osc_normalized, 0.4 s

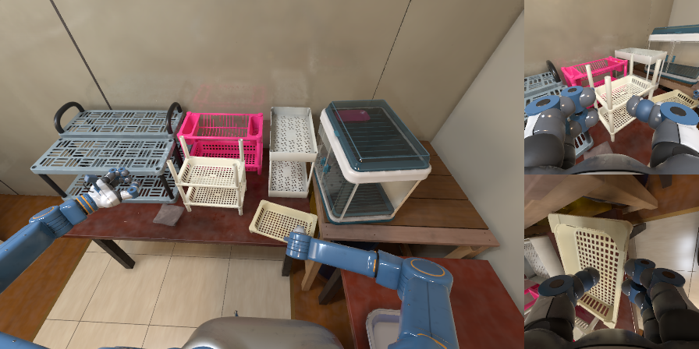R 481 -112 77, 50 -9 -86, -83 26 -50, 27, tips 0 -26 116, 15 24 118, -15 24 118. L 528 451 355, 80 -59 -9, -60 -80 0, 32, tips 0 28 108, 15 -27 109, -15 -27 109. Camera 60 4 917, 67 3 -74, 5 -100 0

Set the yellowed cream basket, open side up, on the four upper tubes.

[0.015, -0.005, -0.147, 0.000, 0.000, 0.000, 0.52, 0.000, 0.000, 0.000, 0.000, 0.000, 0.000, 0.000, 0.000, 0.000, 0.000, 0.000, 0.000, 0.000, 0.000, 0.000, 0.42, 0.000, 0.000, 0.000, 0.000, 0.000, 0.000, 0.000, 0.000, 0.000]
